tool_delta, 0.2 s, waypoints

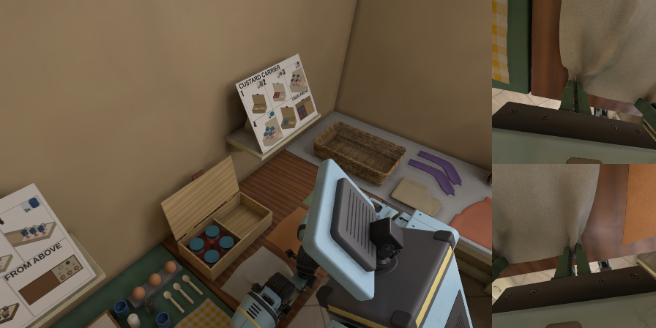R 211 1128 591, 0 100 0, 66 0 75, 10. L 108 1127 485, -1 100 0, 66 0 75, 4. Base. Camera 1141, 0 65 76, 100 0 0

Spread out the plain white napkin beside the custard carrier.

R500497503501499500495 L501504503499499500496 B500500500
